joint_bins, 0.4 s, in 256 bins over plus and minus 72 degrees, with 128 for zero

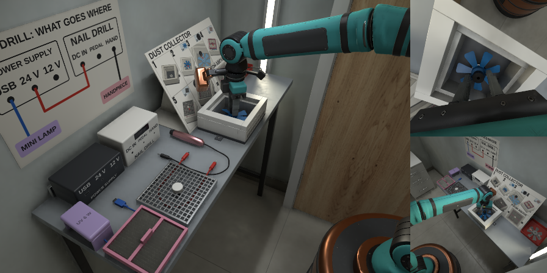R joints 24 8 101 0 71 -49, 669 -273 57, 0 0 -100, -43 90 0, 35. Camera 564 585 621, 18 -76 -63, -97 -23 -1

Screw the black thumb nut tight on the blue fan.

128 128 128 128 127 43 82
